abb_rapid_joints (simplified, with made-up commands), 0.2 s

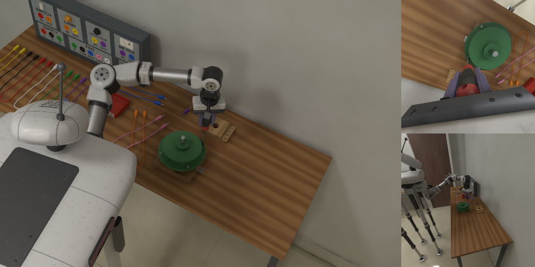R joints -17 114 81 94 65 97 -106, 653 -285 217, -1 0 -100, -44 90 0, 32. Torso joints 551. Base. Camera -461 -525 1569, 61 14 -78, 32 -94 8
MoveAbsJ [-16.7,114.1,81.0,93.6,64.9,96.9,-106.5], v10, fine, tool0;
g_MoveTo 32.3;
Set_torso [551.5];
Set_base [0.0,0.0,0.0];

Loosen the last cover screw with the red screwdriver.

MoveAbsJ [-16.3,112.3,78.8,93.4,66.8,98.7,-89.2], v50, fine, tool0;
g_MoveTo 0.1;
